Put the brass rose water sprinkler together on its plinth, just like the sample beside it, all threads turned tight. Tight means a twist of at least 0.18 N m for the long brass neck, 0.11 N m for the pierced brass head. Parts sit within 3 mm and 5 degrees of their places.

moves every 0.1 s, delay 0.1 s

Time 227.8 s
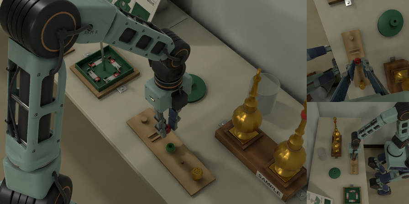C552 R504749428501600501575499566024e454622384

R527455502499478501500
R529456502500476500500
R530456502500476500500
R531456502499476500500
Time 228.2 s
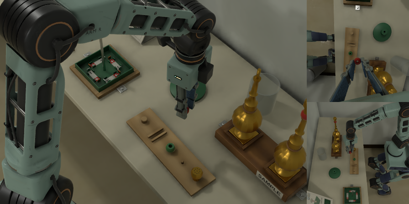C552 R515729428500600501550499587024e454621378

R531457503499475500500
R531458503500475500500
R532458502500474500500
R533459502500474500500
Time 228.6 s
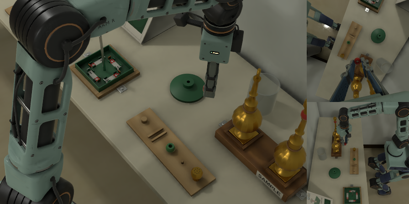C552 R529710429500600500515500599024e458622379

R534460503500474500500
R536462504500473500500
R538468505500473500500
R539476505500474500500
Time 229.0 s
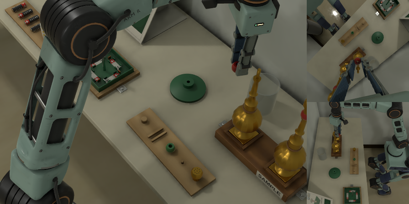C552 R544692430500600500476500597024e467626384

R533489504500479500500
R525500503501485500500
R514509503501491499500
R506513502500496499500
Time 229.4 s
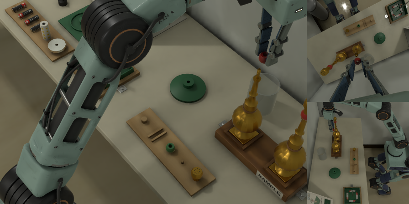C552 R556688432500600500450500587024e481634389

R502509501
hold
hold
hold
R499500499
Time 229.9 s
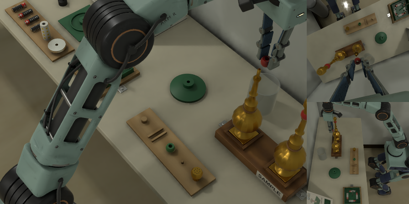C552 R557692432500600500448500586024e481634390

R497500497
R496500497e494497500
R495500497e494497500
R494501498e495496499
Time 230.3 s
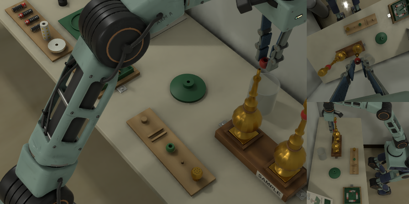C552 R556692431501600500448500586024e480633389

R495501496
R497501497
R498503499
R499504500
